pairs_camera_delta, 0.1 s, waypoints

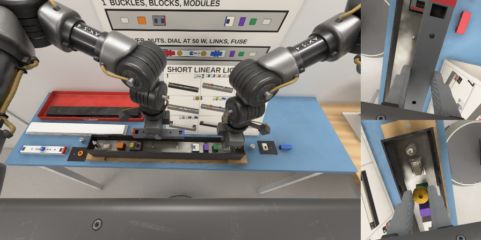R 164 81 580, 0 54 84, -2 84 -54, 21. L -78 42 571, 0 53 85, 2 -85 53, 29. Base. Head 0 57. Camera 1497, 0 -54 -84

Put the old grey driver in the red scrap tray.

R: position x=-2 y=+0 z=+1 rotation rx=+0.1 ry=-0.5 rz=-0.7 grip=-9 | L: position x=-71 y=-59 z=+39 rotation rx=-0.7 ry=+0.2 rz=-0.2 grip=-8 | base forward=+1 left=+0 turn_left=+0.0 | head pan=+0.6 tilt=-0.3
